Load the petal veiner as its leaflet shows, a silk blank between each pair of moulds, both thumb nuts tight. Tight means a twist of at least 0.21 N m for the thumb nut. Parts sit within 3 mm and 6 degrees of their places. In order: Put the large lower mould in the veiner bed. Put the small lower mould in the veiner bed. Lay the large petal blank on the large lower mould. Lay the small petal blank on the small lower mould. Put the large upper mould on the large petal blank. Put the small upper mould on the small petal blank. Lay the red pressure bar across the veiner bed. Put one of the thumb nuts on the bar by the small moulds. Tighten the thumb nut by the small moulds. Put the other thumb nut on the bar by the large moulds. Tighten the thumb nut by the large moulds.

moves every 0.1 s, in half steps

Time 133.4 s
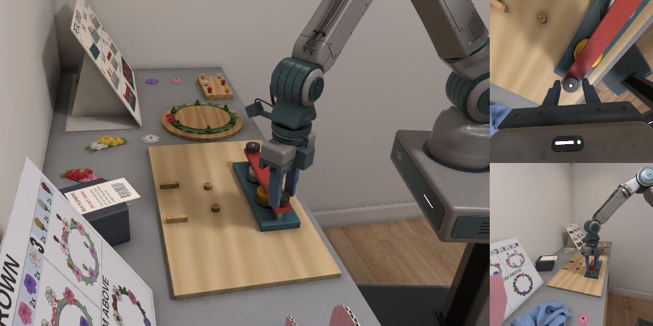C530 R525624440500600500553500585042e572512492

R500500500500380500500
R500500502498380500500
R500500500498382500500
R500500500500382500500
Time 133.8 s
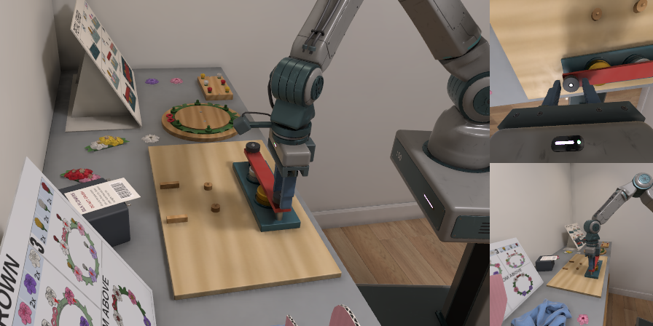C530 R524624441500600500472500596042e568515499

R500500500500406500481
R500502500500450500500
R500504500500510500500
R500504500500568500500
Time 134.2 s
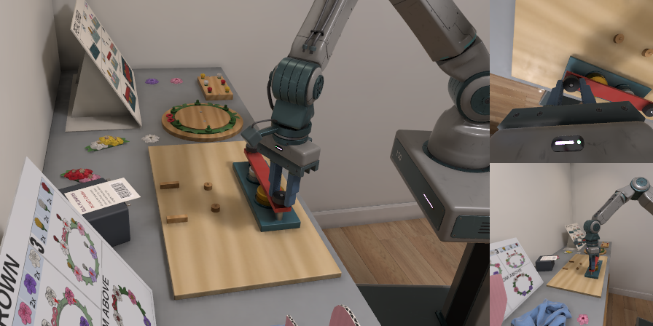C530 R524624441500600500438500579031e565517502

R500504500500606500500
R500504500500622500500
R500504500500624500500
R500504502500622500500
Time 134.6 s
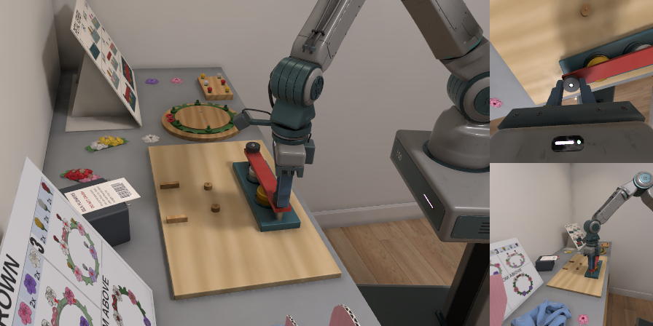C530 R524624440500600500510500599031e570514496

R500502502500622500500
R500502502500622500500
R500502502500624500500
R500502504500622500500
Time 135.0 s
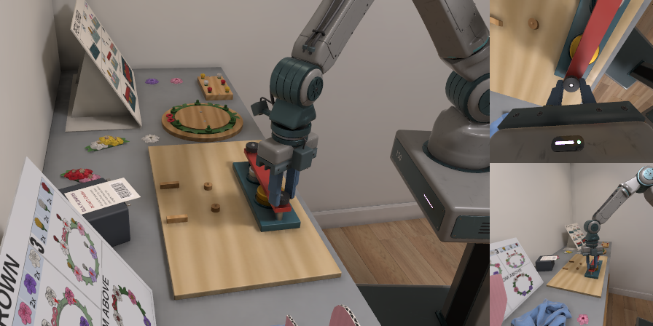C530 R524624440500600499581500559031e574511489

R500502504502622500500
R502502504502622500500
R502502504502624500500
R502502504500624500500
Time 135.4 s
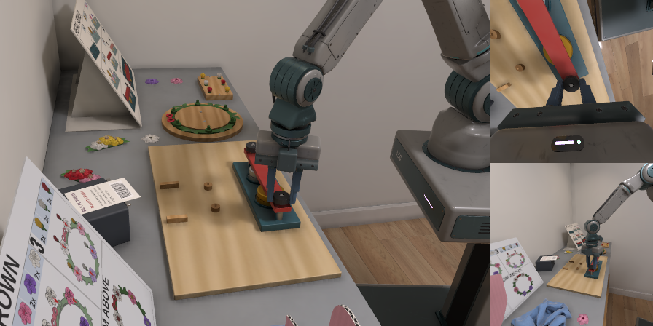C530 R524624440500600500598500480031e578509482

R502502504500622500500
R504502504502622500500
R504502504502622498500
R504502504500622498500
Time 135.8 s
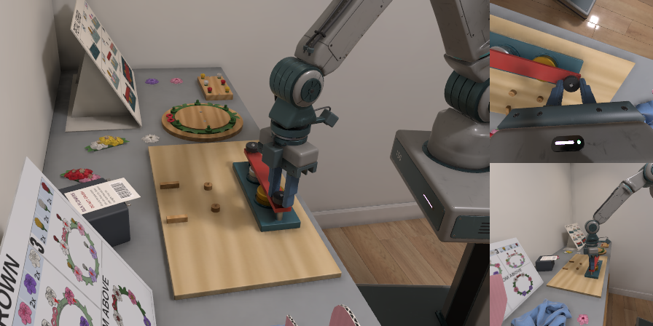C530 R524624440499600500550500414031e581508476

R504502504500622498500
R504502504500622498500
R504500502500622500500
R504500502500622500500
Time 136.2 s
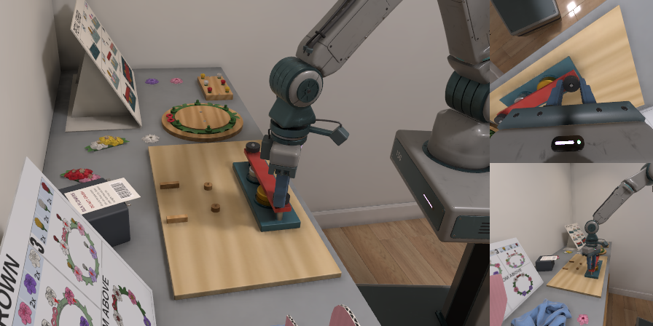C530 R524624440500600500480500402031e585508470

R504500502500624500500
R504500502500624500500
R504500502500622500500
R504500500500622500500
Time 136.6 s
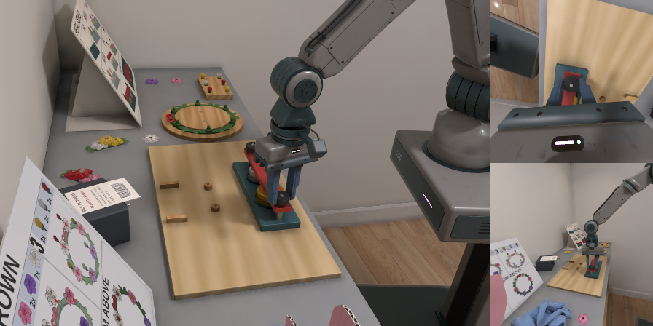C530 R524624441500600500409500459031e588509463

R502500500500622500500
R502500500500622500500
R502500500500622500500
R502500500500620500500e520514458
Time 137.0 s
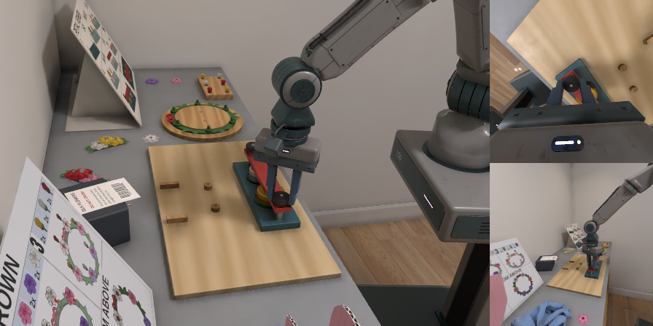C530 R524624441500600500409500541031e591511456

R500500500500620500500
R500500500500620500500
R500500500500594500500
R500498500500550502500
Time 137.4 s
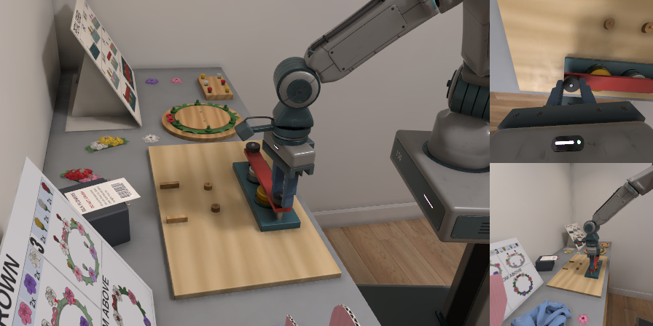C530 R525624440501600500465500594031e595514449

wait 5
R498498502
hold
hold
R498496502500500500511
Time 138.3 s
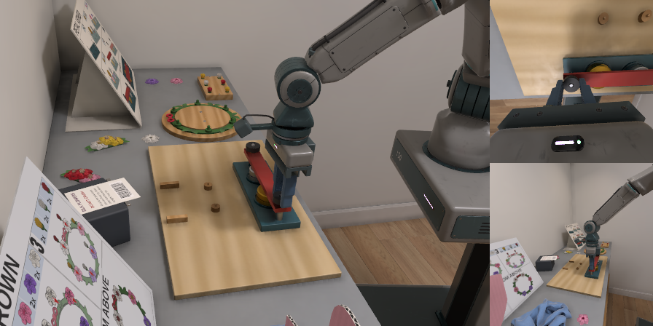C530 R525624440500600500471500596031e595514448

hold
hold
hold
R500502500500474500500
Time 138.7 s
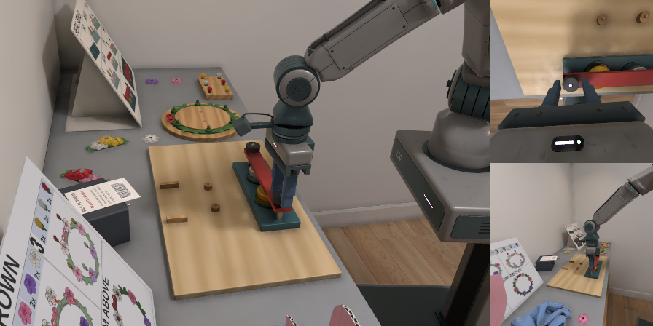C530 R524624441500600500471500596042e595514448

R500502500500430500500
R500500500500396500500
R500498500500384500500
R500498500500382500500
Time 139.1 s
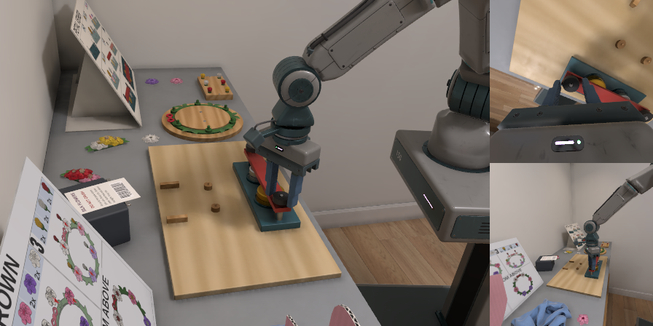C530 R524624441500600500421500561042e593511454

R500500500500380500500
R500500500500380500500
R502500500500382500500
R502500502500382500500
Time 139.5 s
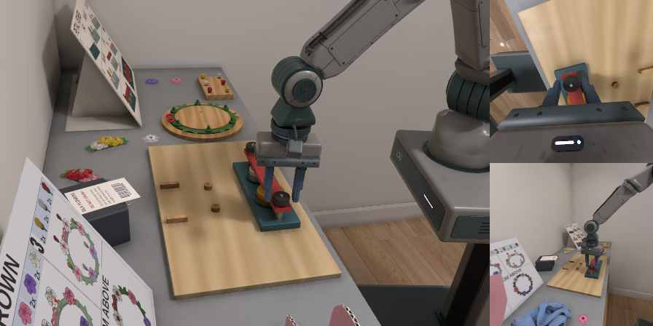C530 R524624441500600500402500482042e589509461

R500500500500382498500
R500500500500382498500
R500500500500382500500
R500500502500382500500
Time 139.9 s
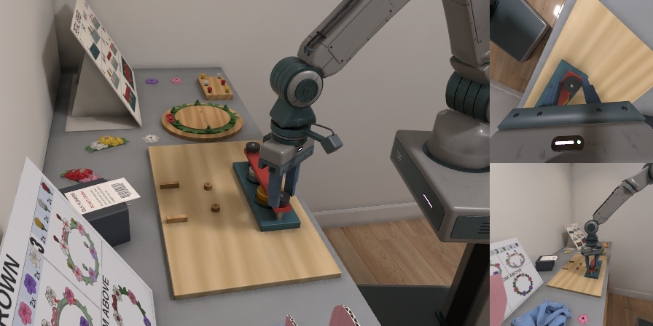C530 R524624440500600500438500421042e586508468

R500500500500382500500
R500500500500382500500
R500500500500382500500
R500500502500382500500
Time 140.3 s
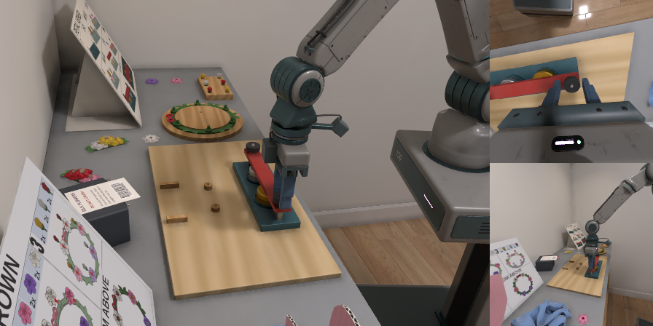C530 R524624441500600500527500404042e583508474

R500500500500380498500
R500500500500380498500
R500500500500382500500
R500500500500382500500
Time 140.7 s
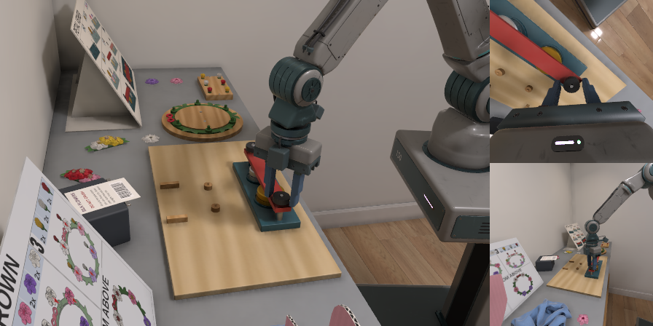C530 R524624441500600500590500456042e579509480

R502500500500382500500
R500500500500382500500
R500500500500382500500
R500500500500382500500
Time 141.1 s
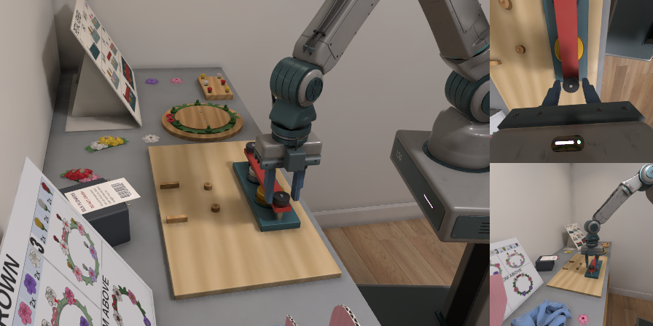C530 R524624441500600500593500537042e575510487

R500500500500382500500
R500500500500382500500
R500500500500382498500
R500500500500380498500
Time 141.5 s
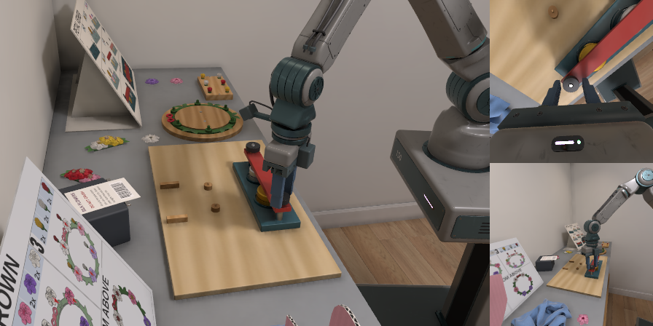C530 R524624441500600500536500593042e571512493

R500500500498380500500
R500500500498382500500
R500500500500382500500
R500502500500406500480
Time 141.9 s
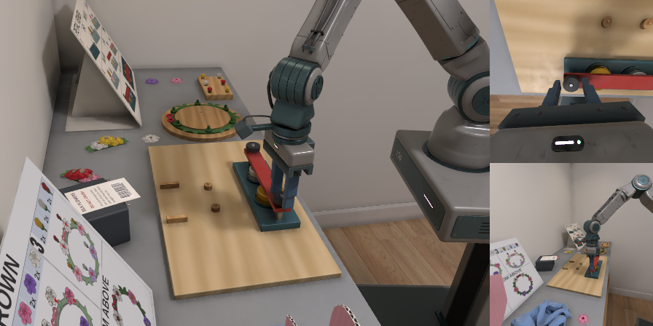C530 R524624441500600500454500589042e566516501

R500502500500450500500
R502502502500510500500
R502502500500566500500
R502502500500600500500
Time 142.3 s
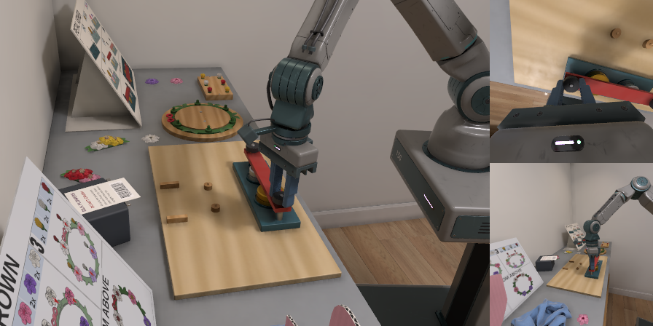C530 R524624440500600500451500587030e566517501

R502502502500612500500
R502502502500614500500
R502502502500616500500
R502502502500616500500
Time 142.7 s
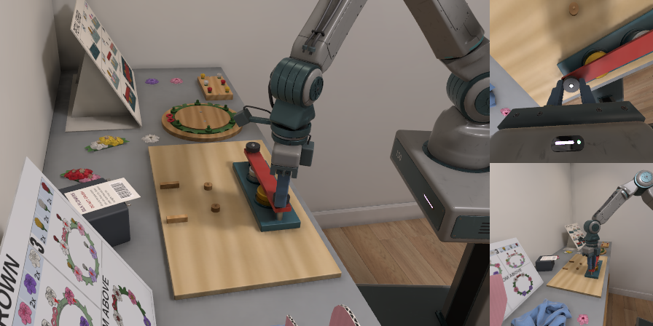C530 R524624440500600500527500596030e571513494

R502502502500614500500
R502502502500614500500
R502502502500614500500
R502502502500614500500
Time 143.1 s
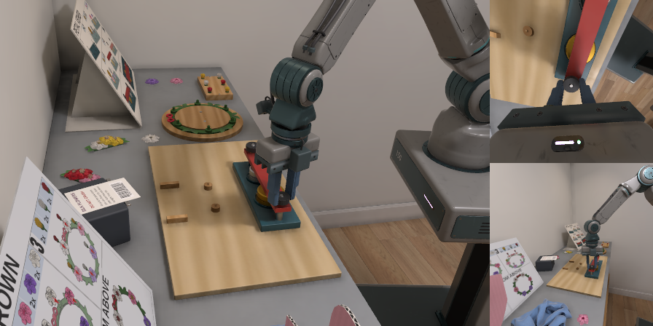C530 R524624440500600500582500557030e575510488

R502502502500614500500
R502502502500616500500
R502502502500616500500
R502500502500614500500
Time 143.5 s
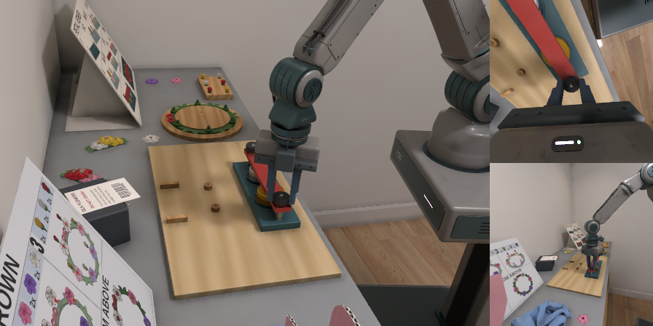C530 R524624440500600500596500472030e578509482

R502500502500614500500
R502500502500614500500
R502500502500614500500
R502500502500614500500
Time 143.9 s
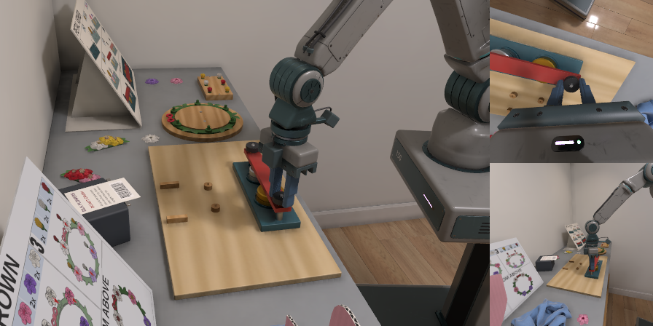C530 R524624440500600500548500412030e581508476

R502500502500614500500
R502500502500614500500
R502500502500616500500
R502500502500616500500
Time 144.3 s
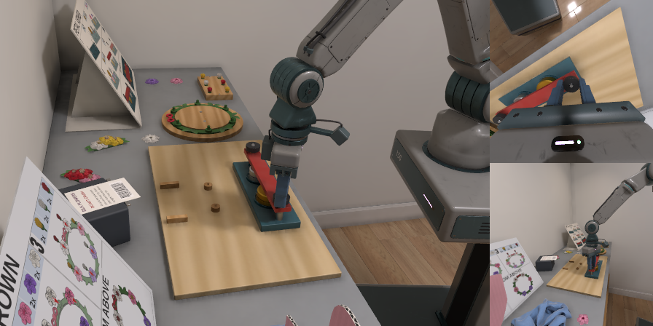C530 R524624440500600500472500404030e585508470

R502500502500614500500
R502500502500604500500
R502500502500590500500
R502500502500578500500
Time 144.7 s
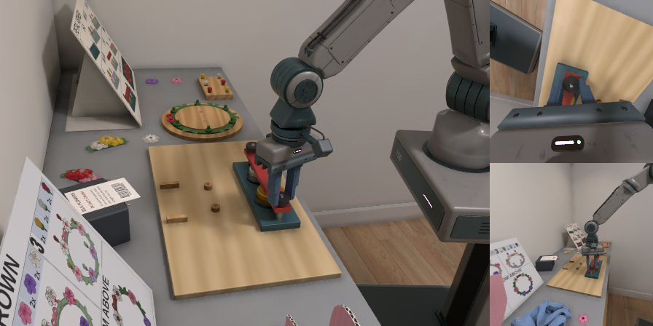C530 R524624440500600500416500446030e587509464

R500500502500572500500
R500500502500570500500
R500500502500572500500
R500500502500572500500e514506472
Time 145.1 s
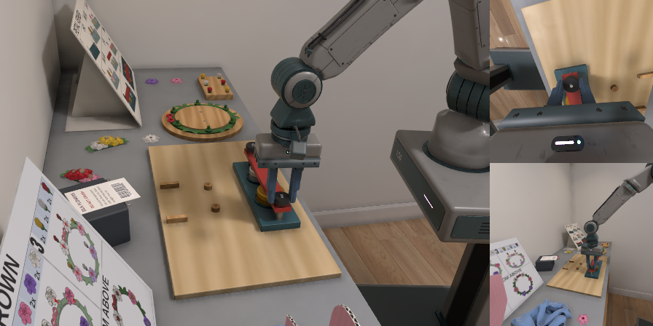C530 R524624440500600500400500492030e589510460

R500498502500570500500
R500498502500570500500
R500498502500572500500
R500500500500480500500
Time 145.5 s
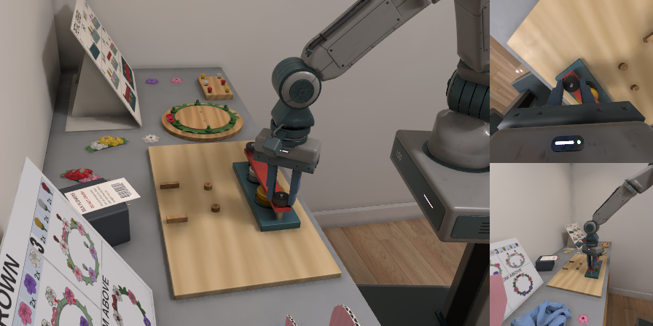C530 R524624441500600500408500540030e592511456

hold
hold
hold
hold
